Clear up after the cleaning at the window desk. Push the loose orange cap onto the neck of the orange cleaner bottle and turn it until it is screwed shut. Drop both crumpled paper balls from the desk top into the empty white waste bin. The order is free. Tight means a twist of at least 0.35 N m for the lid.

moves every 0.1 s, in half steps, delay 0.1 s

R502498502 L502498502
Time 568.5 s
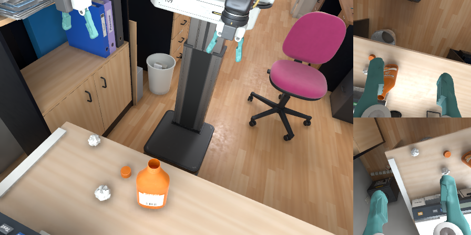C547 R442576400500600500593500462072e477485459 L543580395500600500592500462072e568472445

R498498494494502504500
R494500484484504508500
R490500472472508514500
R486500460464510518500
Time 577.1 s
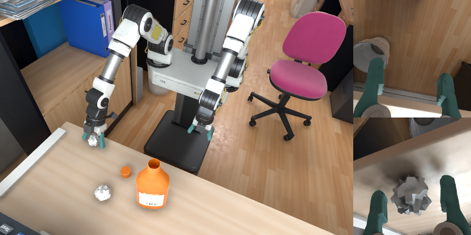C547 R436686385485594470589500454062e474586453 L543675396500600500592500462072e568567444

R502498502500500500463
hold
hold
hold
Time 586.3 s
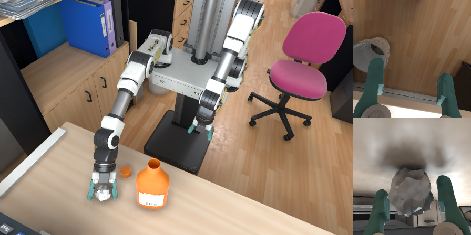C547 R457683328497577436597517516045e479620434 L543675396500600500592500462072e568567445

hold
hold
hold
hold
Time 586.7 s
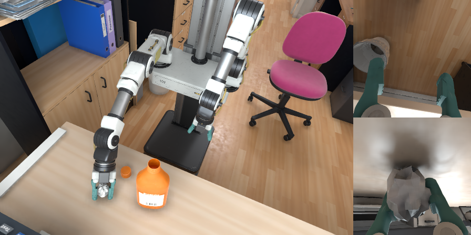C547 R457684328497577436597517516032e478620434 L543675396500600500592500462072e568567444

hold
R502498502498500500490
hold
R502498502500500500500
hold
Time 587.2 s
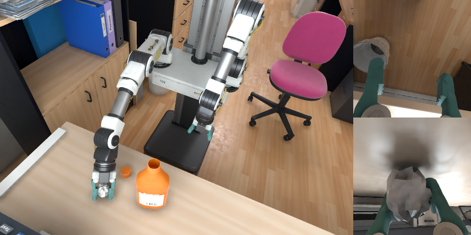C547 R457684328497577436597517516033e478620434 L543675396500600500592500462072e568567445

hold
R500498502500500500490
R500496502500500500497
R500482508
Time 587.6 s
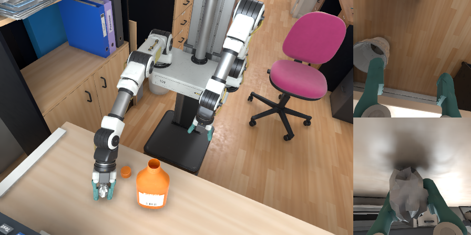C547 R457684328497577436597517516024e479620434 L543675396500600500592500462072e568567445

R502456516498500500500
R506438538496502500500
R516438568494504498500
R526450596492506496500
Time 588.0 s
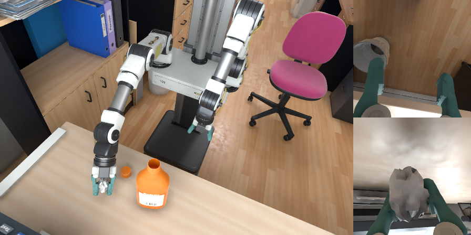C547 R459674335497575434598517514026e479603440 L543675395500600500592500462072e568567445

R534466614492508496500
R538482626490510496500
R540496630490510496500
R542508630490508496500
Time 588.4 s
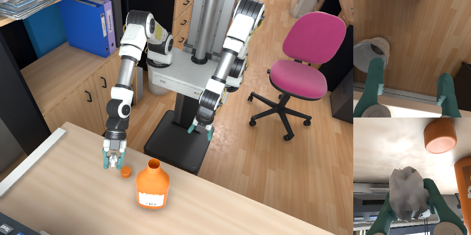C547 R465669356494571430599515507026e475583456 L543675396500600500592500462072e568567444

R542520628488508496500e448470572
R542534622486508496500e448490554
R538552614486510496500e450510528
R536572602484510494500
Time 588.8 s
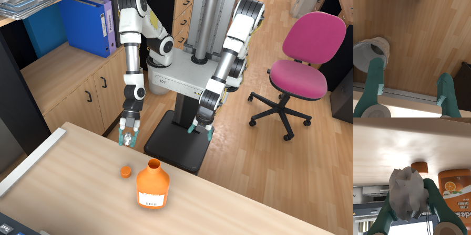C547 R473674381491564424599513500026e465579467 L543675396500600500592500462072e568567444

R526592578482512494500
R516610548482512494500
R500622512482512496500
R486622480482510496500
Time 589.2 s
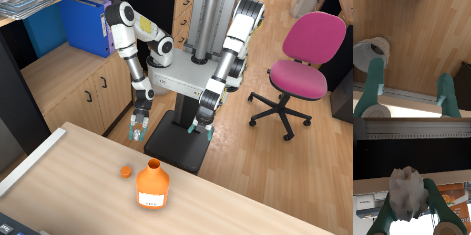C547 R477697394486554417599508489026e453600457 L543675396500600500592500462072e568567445

R474616452482510498500e474646452
R466604432484510498500e488632466
R460592416486510498500
R454582406488508498500
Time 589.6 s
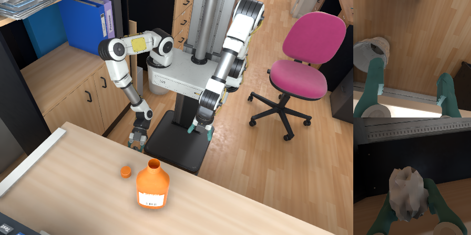C547 R472717383482545413598505482026e450627449 L543675396500600500592500462072e568567444

R452572400488506498500
R450564396490506498500
R450558394490506498500
R454552398490506498500
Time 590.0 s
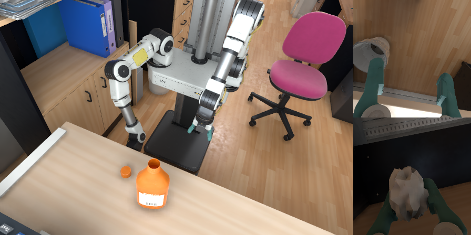C547 R463732363479538410597502478026e458647445 L543675396500600500592500462072e568567444

R462538418492504498500
R472522442
R484508470
R492498490500502500500
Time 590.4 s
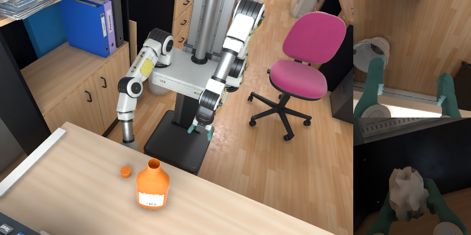C547 R456740348477534409597500476026e468661444 L543675396500600500592500462072e568567444

hold
hold
hold
R500496500
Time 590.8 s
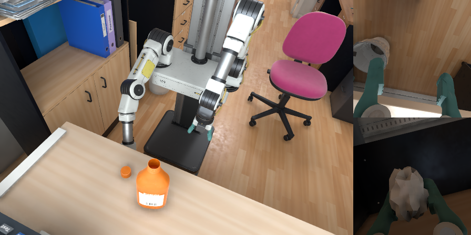C547 R455740347476534409597500475026e468661444 L543675396500600500592500462072e568567444

hold
R500494500
hold
hold
hold
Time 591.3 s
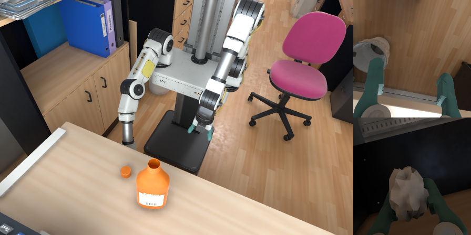C547 R455740347476534409597500475026e468661444 L543675396500600500592500462072e568567444

R502496500500500500540
R502496500500500500540
R502498502500500500540
R500498502500500500540
R500498502500500500540
R500498500500500500532
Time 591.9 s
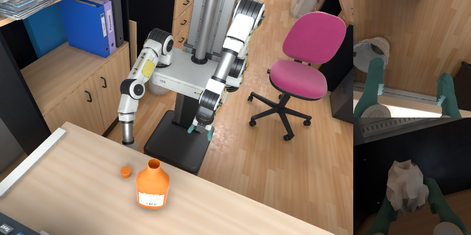C547 R455739347476535409597500475052e468661444 L543675396500600500592500462072e568567444

hold
hold
R500496502
hold
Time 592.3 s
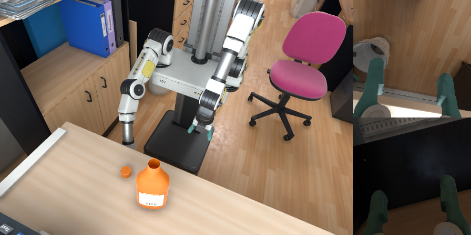C547 R455740347476535409597500475072e468661444 L543675396500600500592500462072e568567444

R504494508500502502500 L496498492494500502500
R514488528502506510500 L482494468480500510500
R526476554508512520500 L466488436462500520500
R534464582516520528500e468430488 L452472404444500530500
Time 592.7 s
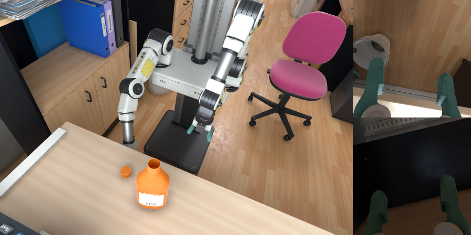C547 R457738350473534410596505472072e465655443 L540675391496600492592501462072e568567445

R542456600528526532500e476426486 L444454382428500538500
R546452608540530532500 L450432376420498540500
R548446608550530528500 L466424374418498542500
R548440608564530520500 L486438374418504546500
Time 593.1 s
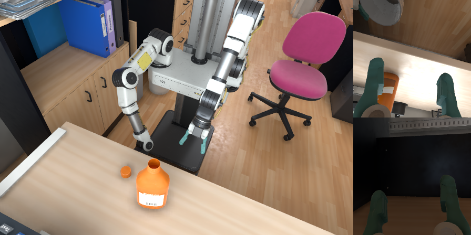C547 R466729370450544425587531461072e462639440 L530666368474581448592505461072e569568444

R548434602574528508500e502414496 L492468380424518554500e524544398
R546428588582524490500e486418512 L470508400444540562500
R544418576584520472500e474416526 L444524412458564566500
R540404560578516456500e460426540 L440494408462578560500
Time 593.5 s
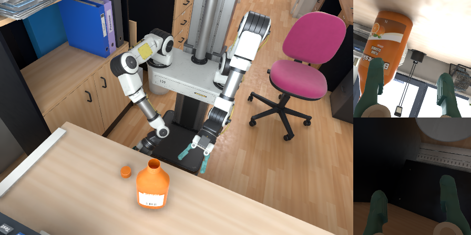C547 R475714391442576470581550471072e460621442 L523663343434531431575519436072e575582419

R536394540562510452500e458444544 L454456412458580548500
R524392512540504458500 L476444438460580530500
R514392488520500466500 L492452464462580516500
R504398458502496468500 L508474490470572504500
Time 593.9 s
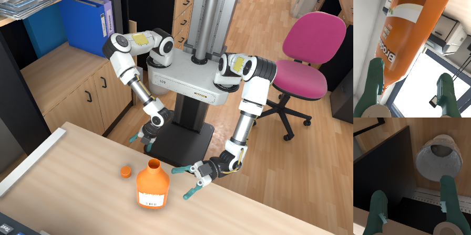C547 R481693394466594498593533482072e453610450 L517654328403498475525510404072e580606402

R494404432490494466500 L514492508478558494500
R484418410488496466500 L512500512488536492500
R476436394490496468500 L506500508
R472456382494496474500
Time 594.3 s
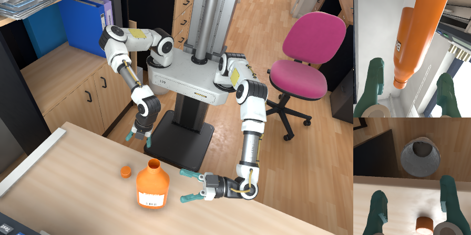C547 R479678381486599493598513483072e451611452 L519653329400500502498500400072e578617399

R470470382498498482500
R474484402500500488500
R478490426498500494500
R486496458
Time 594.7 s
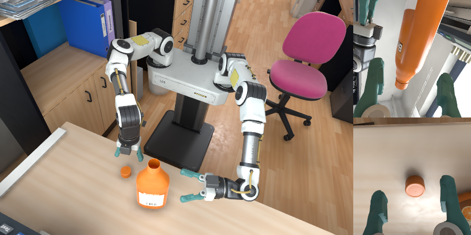C547 R474673359498600493599501485072e463619440 L519653329400500502498500400072e578617399

R492498484498500500500
R498498498498500500500
R498498502
hold
